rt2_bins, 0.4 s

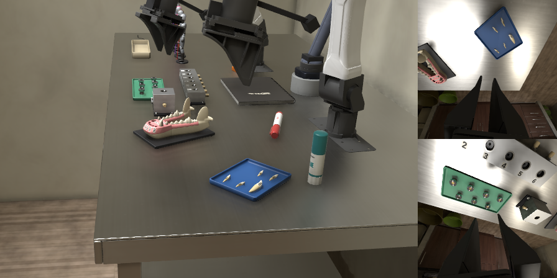R 395 -45 117, 32 10 -94, -50 86 -8, 34. L 334 436 177, 22 7 -97, 20 97 11, 18. Camera 616 1250 425, -24 -89 -39, -97 24 4

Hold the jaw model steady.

0 129 197 121 142 104 144 140 171 78 116 119 132 117 192
